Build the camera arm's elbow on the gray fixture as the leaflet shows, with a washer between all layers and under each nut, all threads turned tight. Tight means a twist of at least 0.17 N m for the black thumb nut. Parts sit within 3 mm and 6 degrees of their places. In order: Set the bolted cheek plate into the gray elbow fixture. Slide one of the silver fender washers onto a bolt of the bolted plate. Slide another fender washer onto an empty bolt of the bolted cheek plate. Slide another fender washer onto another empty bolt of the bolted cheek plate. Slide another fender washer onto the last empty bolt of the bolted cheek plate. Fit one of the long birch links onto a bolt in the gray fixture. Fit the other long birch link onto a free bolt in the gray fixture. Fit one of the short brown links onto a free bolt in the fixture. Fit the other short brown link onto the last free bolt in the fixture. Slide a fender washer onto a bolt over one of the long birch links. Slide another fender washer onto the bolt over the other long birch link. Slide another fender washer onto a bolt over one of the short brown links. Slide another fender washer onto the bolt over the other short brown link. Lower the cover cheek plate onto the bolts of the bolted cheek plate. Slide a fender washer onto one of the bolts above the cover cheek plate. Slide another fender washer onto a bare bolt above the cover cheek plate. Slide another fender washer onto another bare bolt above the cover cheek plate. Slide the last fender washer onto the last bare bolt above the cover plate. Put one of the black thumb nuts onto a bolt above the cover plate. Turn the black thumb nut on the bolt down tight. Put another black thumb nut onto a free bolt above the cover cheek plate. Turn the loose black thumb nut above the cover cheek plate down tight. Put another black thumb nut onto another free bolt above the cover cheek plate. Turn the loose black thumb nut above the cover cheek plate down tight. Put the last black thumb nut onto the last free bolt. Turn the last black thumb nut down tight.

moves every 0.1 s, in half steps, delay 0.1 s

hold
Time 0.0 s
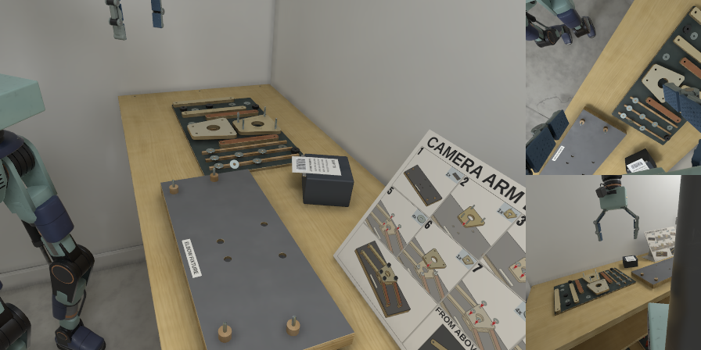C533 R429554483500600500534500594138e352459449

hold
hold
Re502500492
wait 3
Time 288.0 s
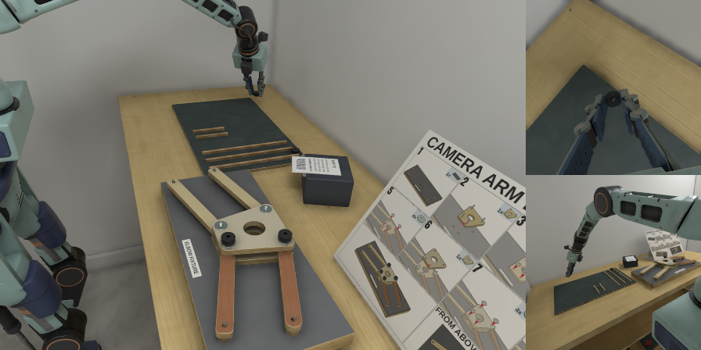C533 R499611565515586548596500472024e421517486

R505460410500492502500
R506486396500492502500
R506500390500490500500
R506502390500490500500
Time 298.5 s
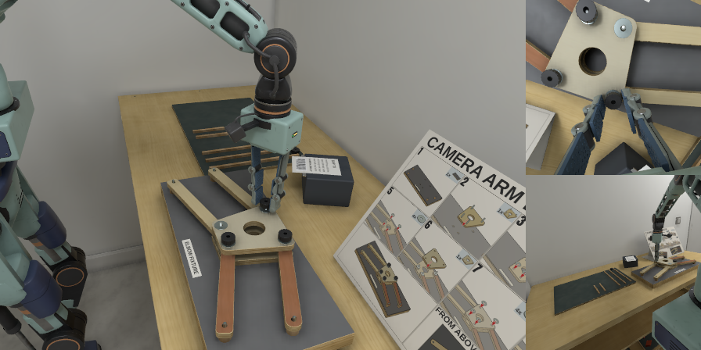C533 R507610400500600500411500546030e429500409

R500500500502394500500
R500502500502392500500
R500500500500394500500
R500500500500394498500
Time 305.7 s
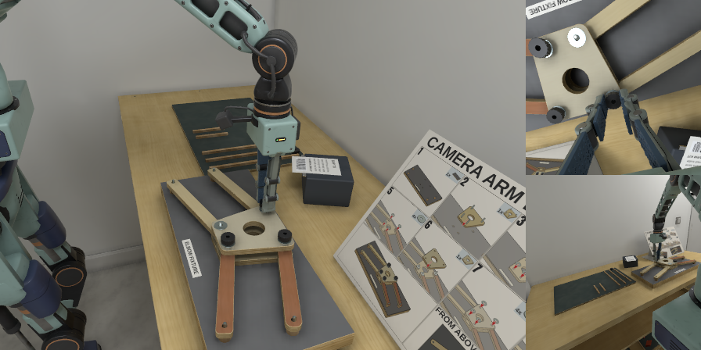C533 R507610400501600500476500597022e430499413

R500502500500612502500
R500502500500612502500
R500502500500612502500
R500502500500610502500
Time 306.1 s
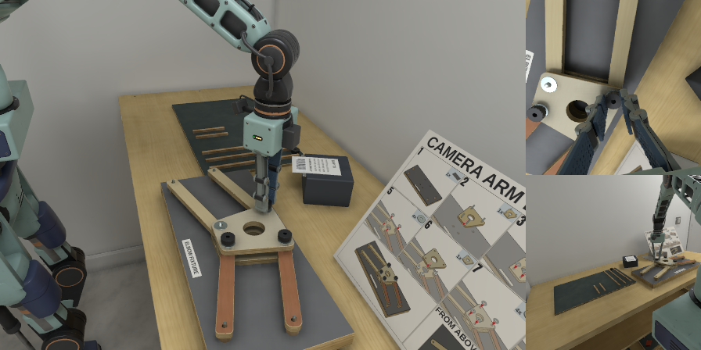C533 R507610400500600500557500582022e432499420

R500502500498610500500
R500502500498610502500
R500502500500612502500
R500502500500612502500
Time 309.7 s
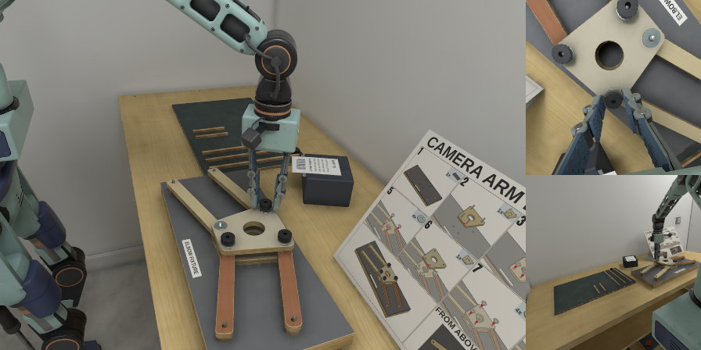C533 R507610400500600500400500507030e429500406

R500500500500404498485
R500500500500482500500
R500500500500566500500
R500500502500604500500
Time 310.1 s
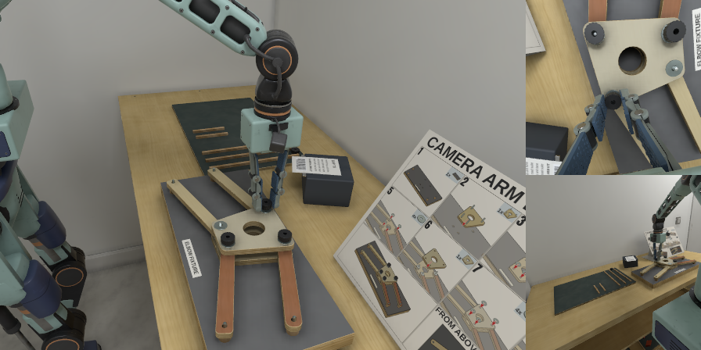C533 R507610400500600500404500470023e428502402

R500500502500610500500
R500500502500612502500e505496524
R500500502500612500500
R500500502500612500504
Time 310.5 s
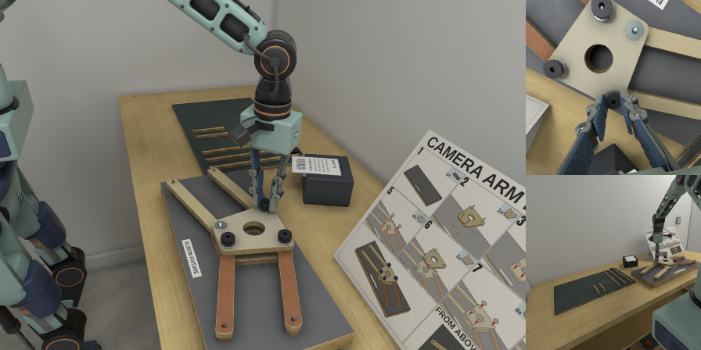C533 R507610400500600500414500551022e429500407

R502500502500612502500
R502502500500612502500
R500502500500610502500
R500502500500610502500
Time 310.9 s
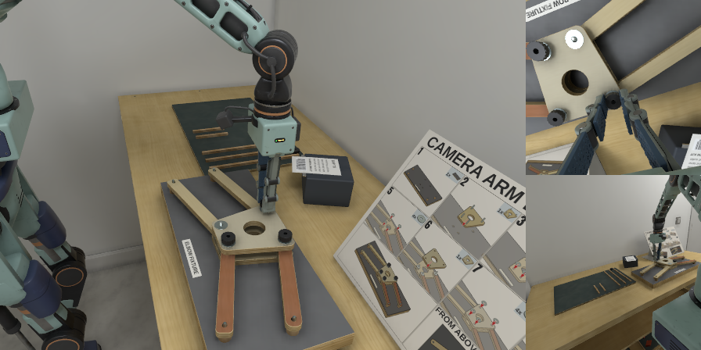C533 R507610400500600500480500598022e430499414

R500502500500610502500
R500502500500612502500
R500502500500612500500
R500502498500610502500
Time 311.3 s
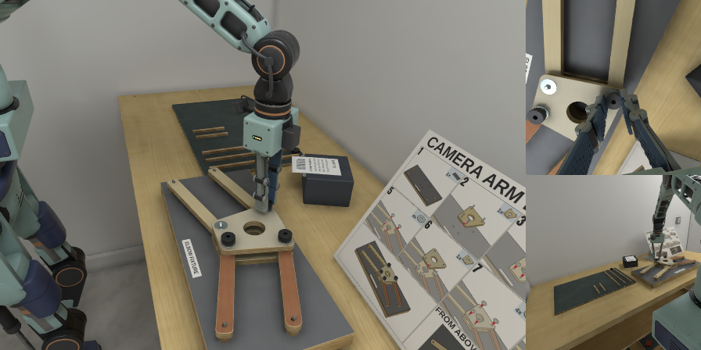C533 R507610400500600500559500581022e432499420

R500502498500610502500
R500502498498612502500
R500502498498612502500
R498502498498612502500
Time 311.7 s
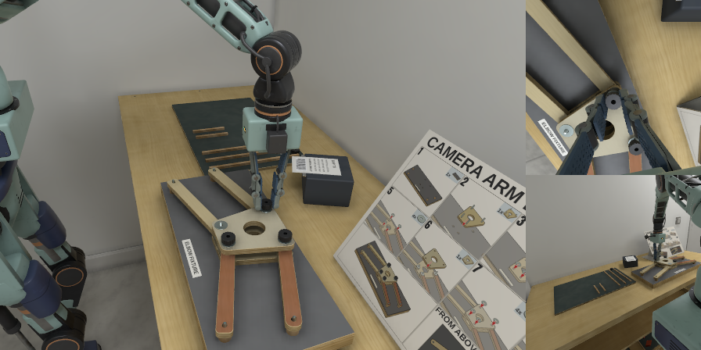C533 R507610400500600501599500511022e433501426

R498502498498612502500
R498502498498612502500
R498502500498612502500
R498502500500610502500
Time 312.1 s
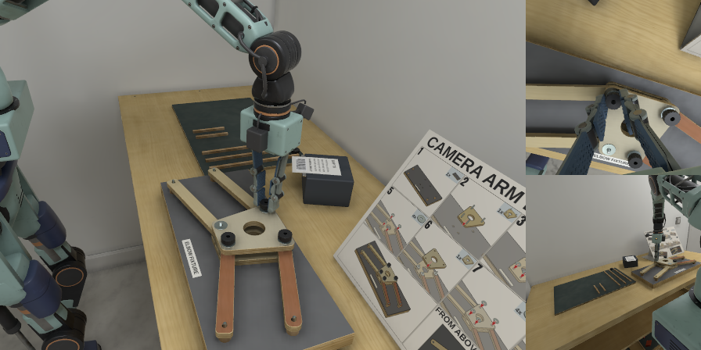C533 R507610400501600500574499433022e434502433

R498502500500602502500
R498502500500566504500
hold
R500502500500504502500
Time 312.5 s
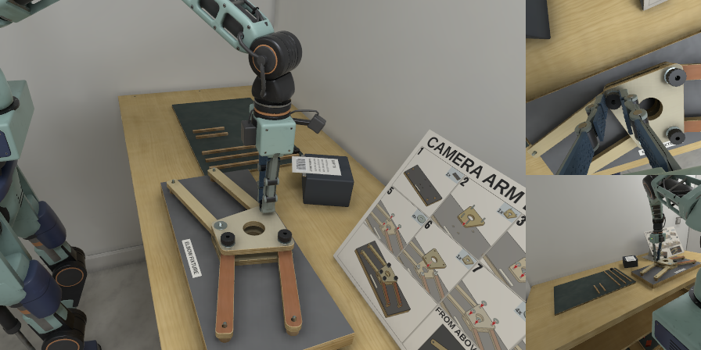C533 R507610400500600500524500403022e436505438

hold
hold
R500502500500452500510
R500502500500406500508
R500500500500390500500
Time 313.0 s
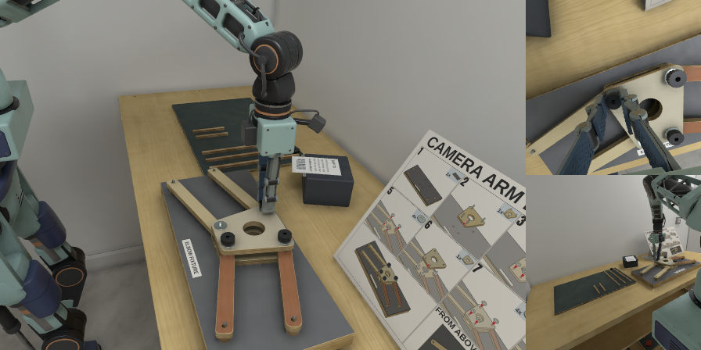C533 R507611400500600500536500407024e436505437

R500498500500388500500
R500498500502388500500
R502500500502390500500
R502500500500388500500
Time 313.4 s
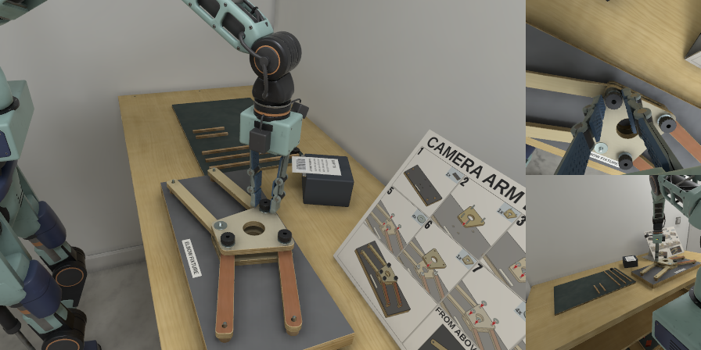C533 R507611400500600500593500463030e434502431

R500500500500388500500
R500498500500390500500
R500498500502390500500
R500500500502390500500
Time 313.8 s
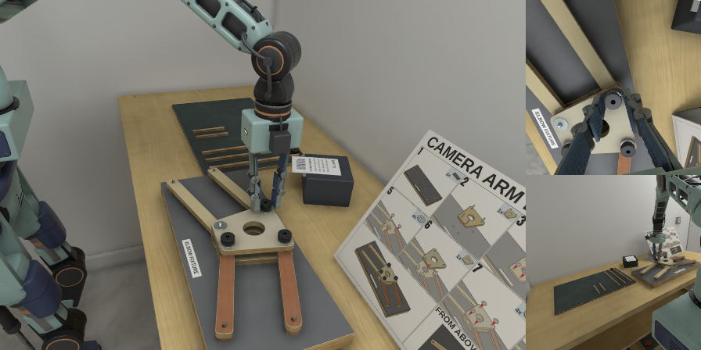C533 R507611400500600499589500545030e433500425

R500500500502388500500
R500500500500390500500
R500500500500388498500
R498500500502390498500
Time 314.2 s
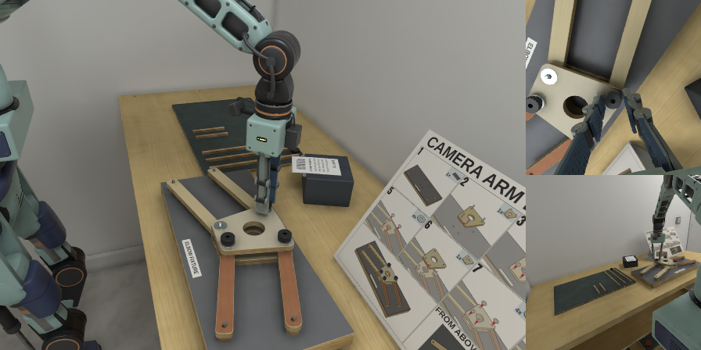C533 R507611400500600500527500596030e432500419

R500500500502390500500
R500500500500390500500
R500500500500388500500
R500500500500390500500
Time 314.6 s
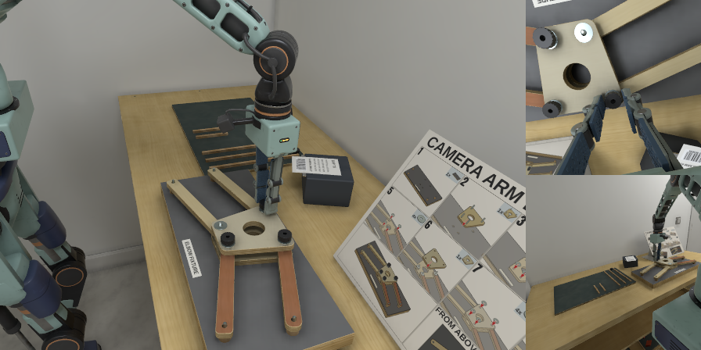C533 R507611400500600500446500584030e430500412

R500500500500390500500
R500500500500388500500
R500500500502390500500
R500500500502390500500
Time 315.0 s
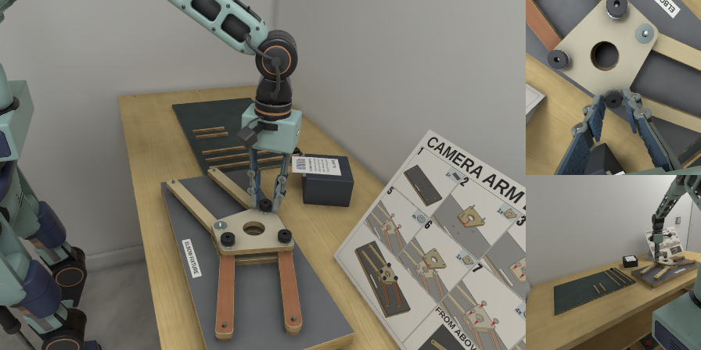C533 R507611400500600500401500517030e429501406

R500500498500404498485
R500500500500482498500
R500500502500566500500
R500500502500604500500
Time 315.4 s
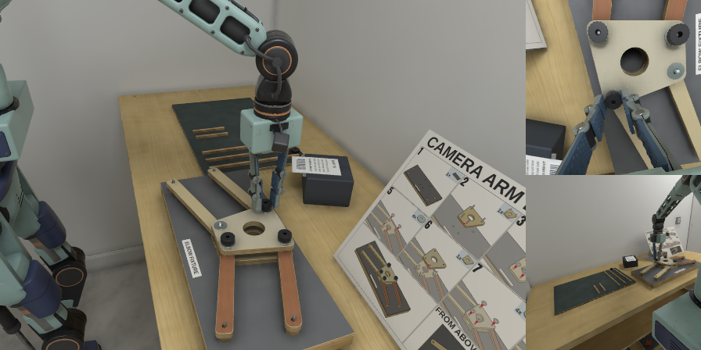C533 R507611400500600500407500463023e428502402

R500500502500610500500
R500500500500612502500e507498522
R500500500500612502504
R500500500500612502500
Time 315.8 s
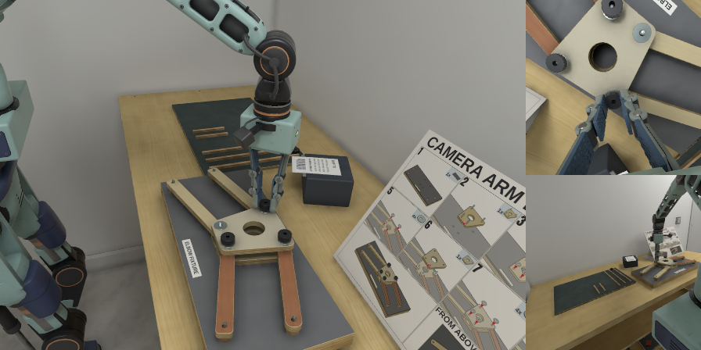C533 R507611400500600500409500542022e429500407

R500500500500612502500
R500502500500612502500
R502502500500612502500
R502502500500612502500
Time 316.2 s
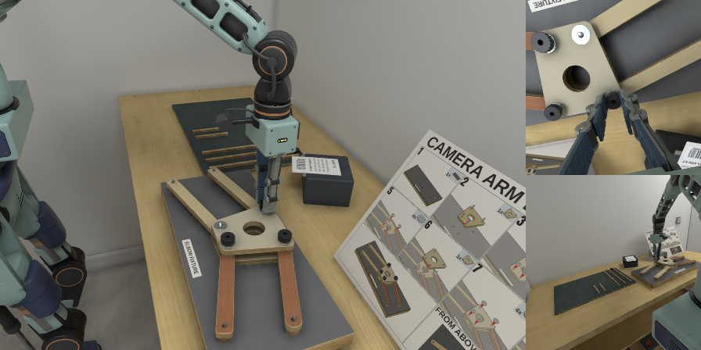C533 R507611400500600500469500595022e430499414

R500502500500610500500
R500502500500610500500
R500502500500612502500
R500502500500612502500
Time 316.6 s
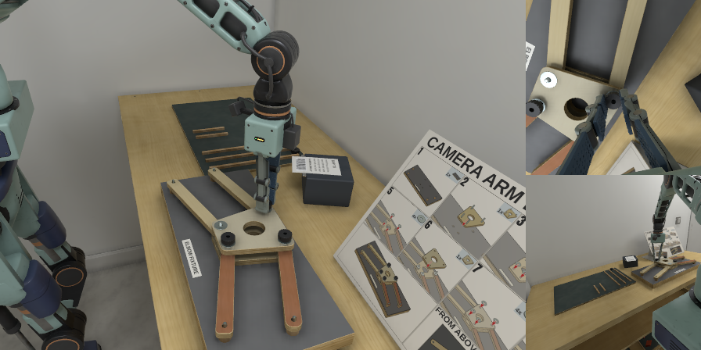C533 R507611400500600500550500587022e432499420

R500502500500610502500
R500502500498612502500
R500502500498612502500
R500502500498610502500
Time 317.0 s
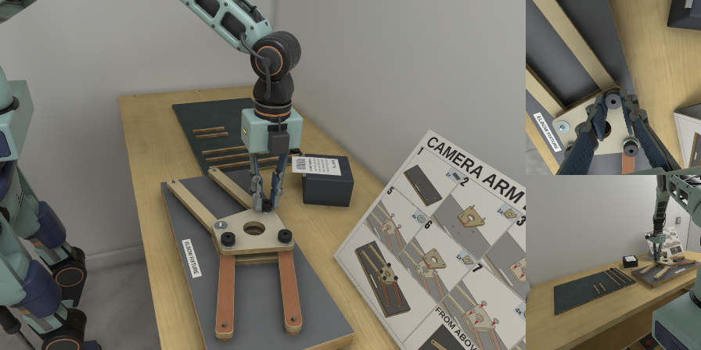C533 R507611400500600500598500520022e433501426

R500502500498610502500
R500502500500612502500
R500502500500610502500
R500502500500610502500
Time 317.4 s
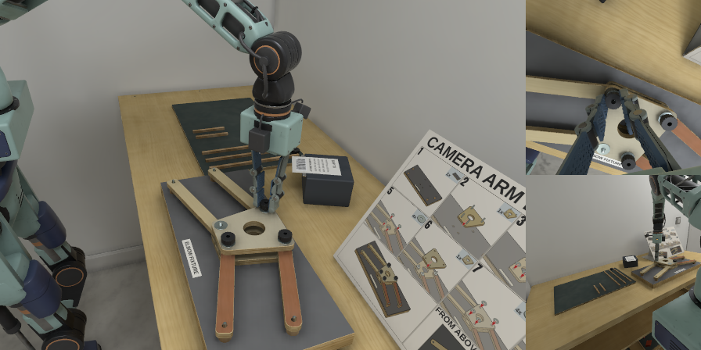C533 R507611400501600500580500441022e435503433

R500502500500604502500
R500502500500564502500
R500502500500524502500
hold
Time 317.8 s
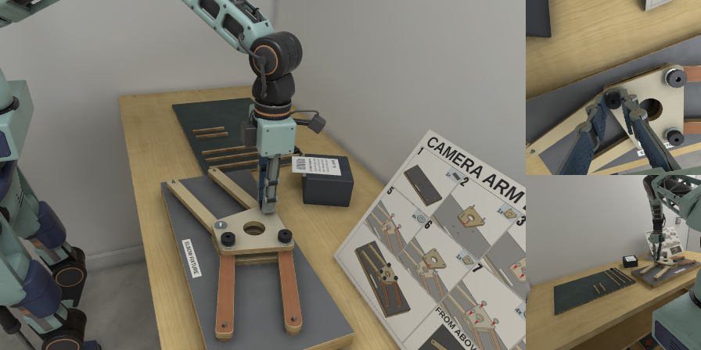C533 R507611400501600500525500403022e436505437

hold
R500502500500456500510
R500502500500414500508
R500502500500398500500
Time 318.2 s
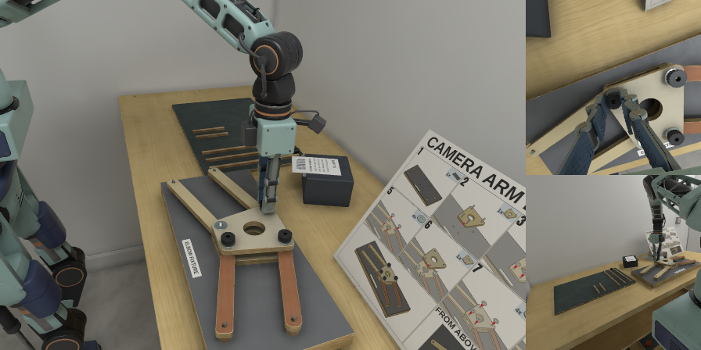C533 R507611400501600500535500406023e436505437

R500498500500396500500
R498498500500398500500
R500498500502398500500
R500500498502398500500
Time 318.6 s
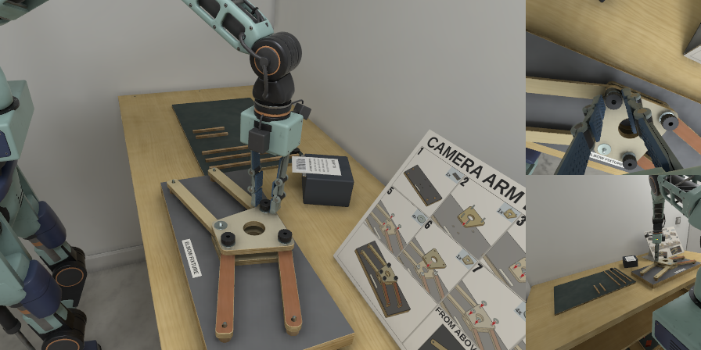C533 R507611400500600500590500457030e434502432

R500500498500398500500
R500500500500398500500
R500500502500396500500
R500500500500396500500
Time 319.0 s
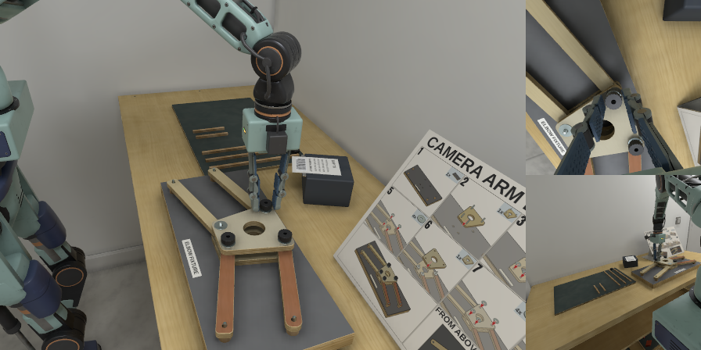C533 R507611400500600500595500531030e433501426

R500500500502398500500
R500500500502398500500
R500500500500398498500
R500500500500398498500
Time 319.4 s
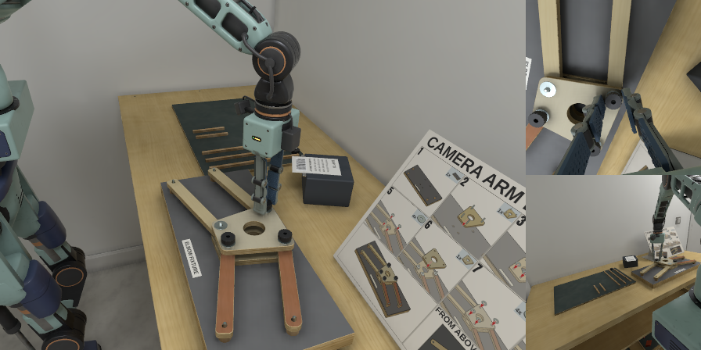C533 R507611400500600500546500589030e432500420

R500498500500396500500
R500500500500396500500
R500500500502398500500
R500500500500398500500
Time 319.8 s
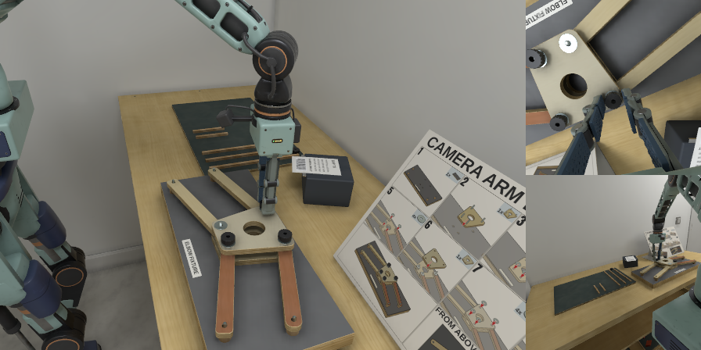C533 R507611400500600500470500596030e431499414

R500500498500398500500
R500500500500396500500
R500500500500398500500
R500500500500398500500
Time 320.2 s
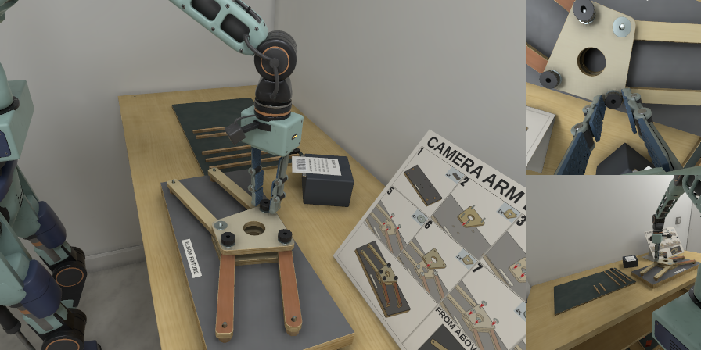C533 R507611400500600500412500548030e430500408

R500500500502398500500
R500500500502396500500
R500500500500412498485
R500500500500488500500
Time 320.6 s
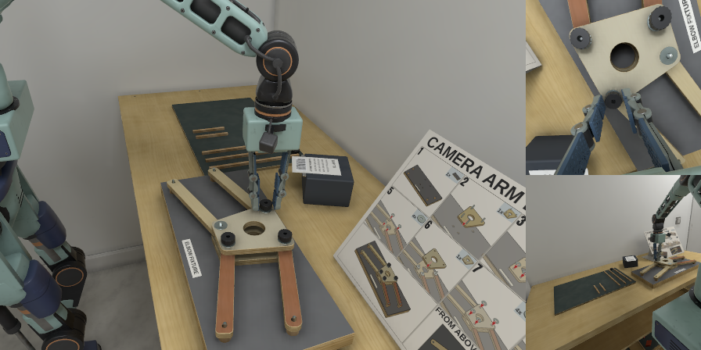C533 R507611400500600500404500473030e428502402

R500500500500568500500
R500500500500604500500
R500500500500610500500
R500500500500612502500
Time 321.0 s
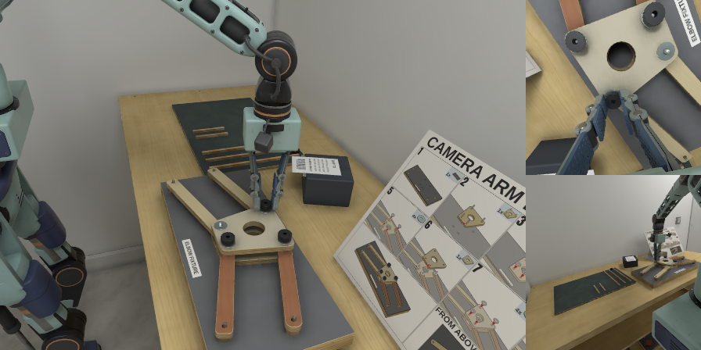C533 R507611400500600500400500500022e429501404

R500500500500610502504
R500500502500610502500
R500502502500610502500
R500502502500612502500
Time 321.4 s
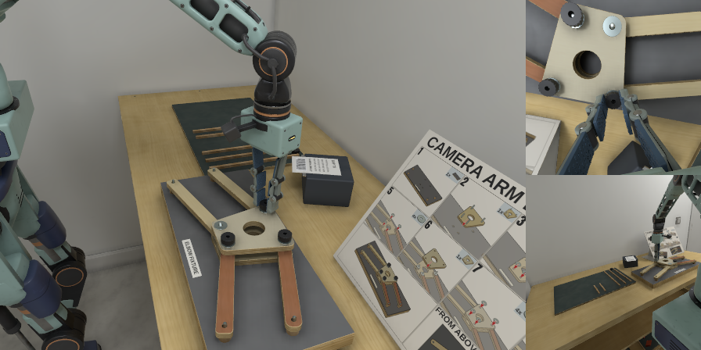C533 R507611400501600500432500574022e430499411

R500502500500612502500
R500502500500612502500
R500502500500612502500e507504522
R500502500500610502500
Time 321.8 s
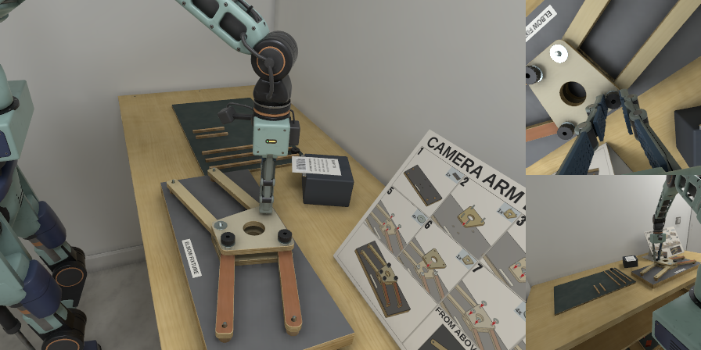C533 R507611400501600500510500600022e431499418

R500502500500610502500
R500502500500612502500
R500502500500610502500
R500502500500610502500
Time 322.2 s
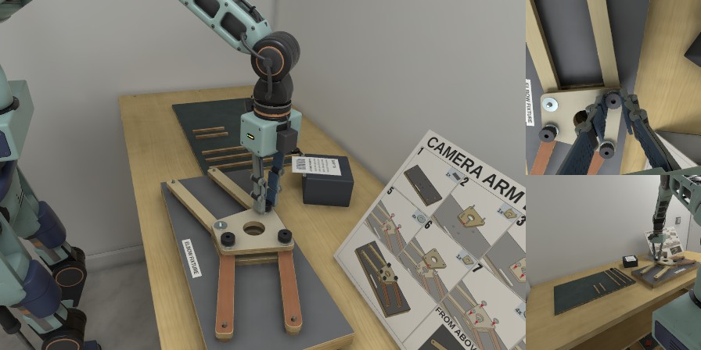C533 R507611400500600500580500560022e433500423

R500502500498610502500
R500502500498612502500
R500502500498610502500
R500502500498610502500
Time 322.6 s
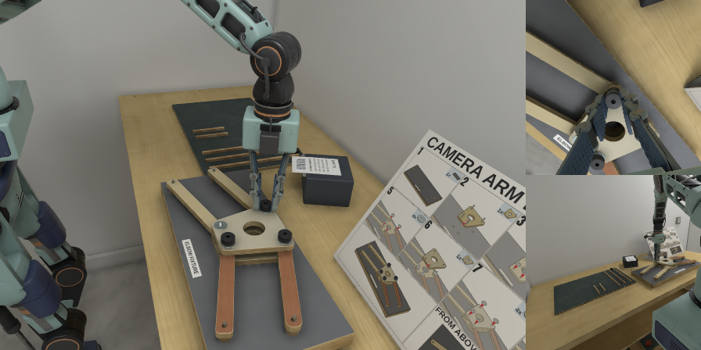C533 R507611400500600500598500482022e434502429

R500502500500604502500
R500502500500564502500
R500502500500522502500
hold
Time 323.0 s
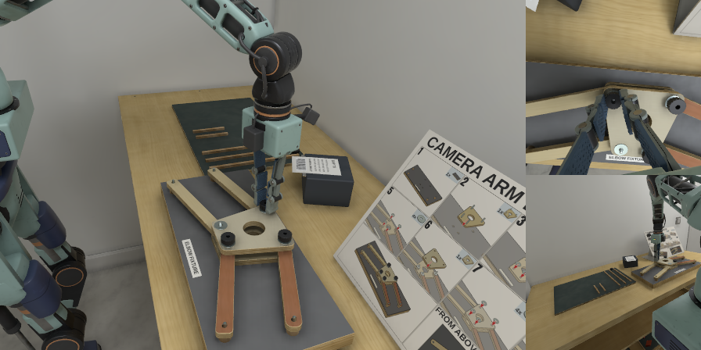C533 R507611400500600500564500424022e435504434

hold
R500502500500546500500
R500502500500584500500
R500502500500564502500
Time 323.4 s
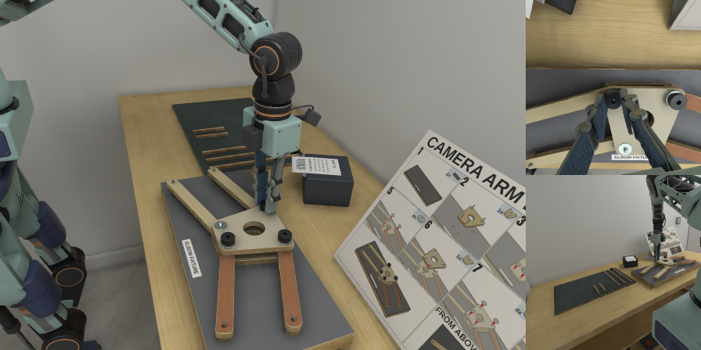C533 R507611400501600500553500415022e435504435

R500502500500526502500
hold
hold
R500502500500542500500
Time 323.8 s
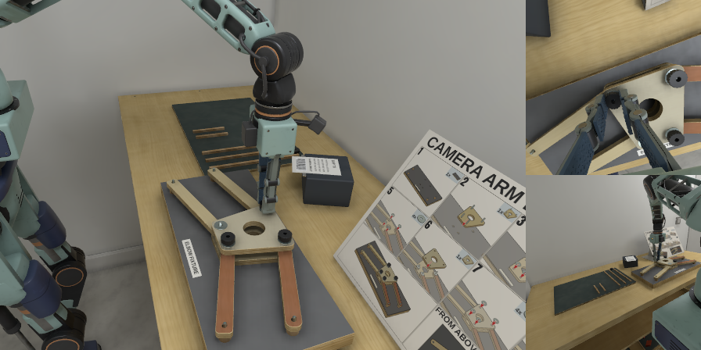C533 R507611400500600500527500404022e436505437

R500502500500576500500
R500502500500558500500
hold
R500502500500506500500
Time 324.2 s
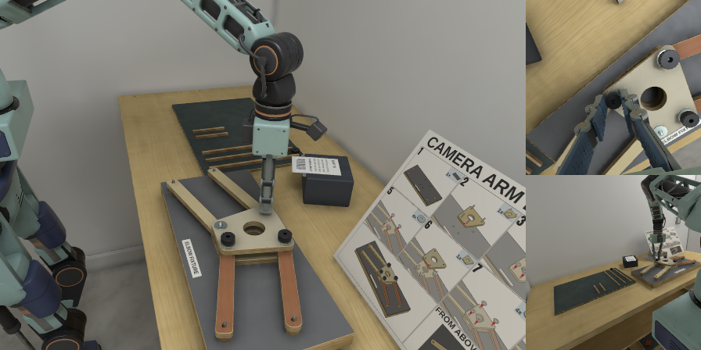C533 R507611400500600500493500400023e436507439

hold
R500502500500502500510
R500502500500502500509
hold
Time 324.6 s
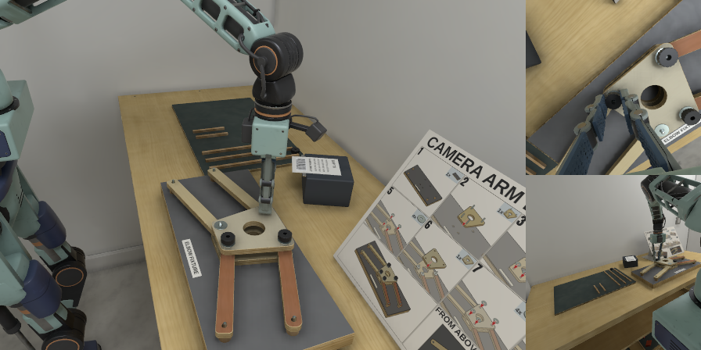C533 R507611400500600500491500400027e436507439

hold
R500496500
R500478500
R500460504500498500500
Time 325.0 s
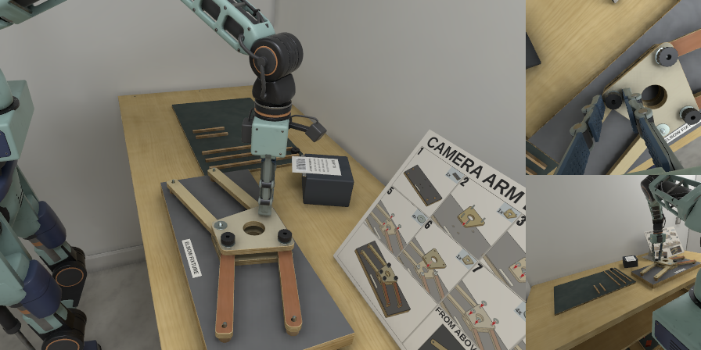C533 R507610400500600500490500400032e436507439

R501460518500484502500
R502472534500470504500
R503488544500464504500
R503496544500462504500
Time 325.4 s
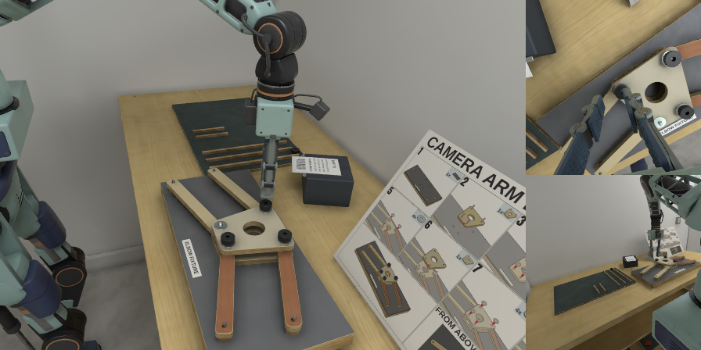C533 R507603405499600500505500400032e434503441

R504500542500462504500
R503500544500462504500
R503500546500462504500
R502498542498462504500
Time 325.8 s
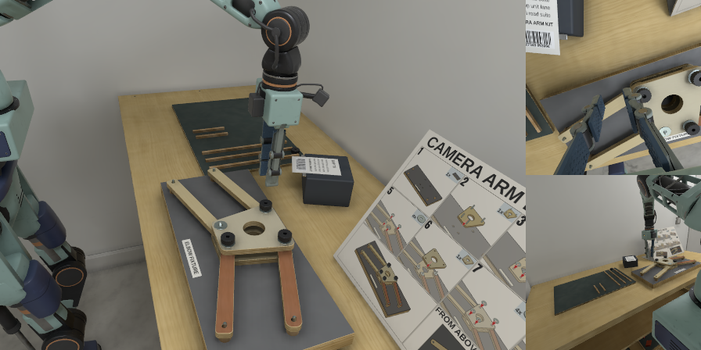C533 R508603415496600499533500406032e434503444

R502500542498462504500
R503498544498462504500
R504498542498462504500
R503500544500464502500
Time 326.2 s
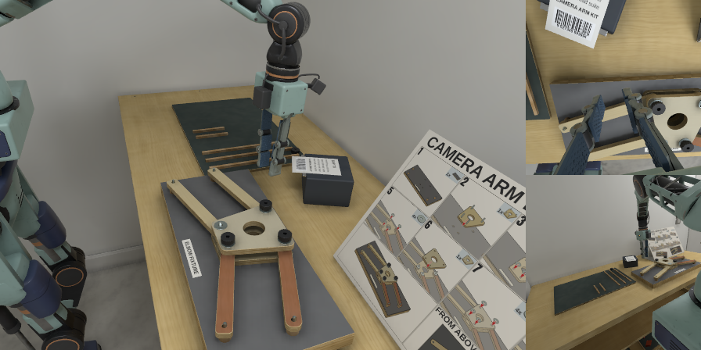C533 R509603424494600495559500419032e433503448

R502500542498464502500
R502500542498462502500
R503500544498462502500
R504498542498462502500
